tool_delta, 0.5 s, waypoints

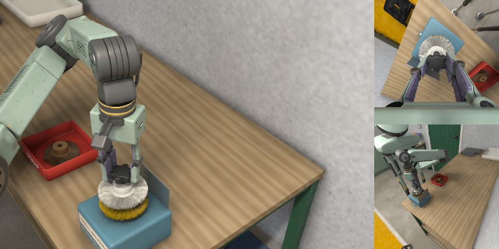R -101 586 621, 0 100 1, -96 0 29, 41. Base. Camera 1610, 3 60 80, 100 -4 0

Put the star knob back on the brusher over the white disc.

R503499501500501635495 B500500500
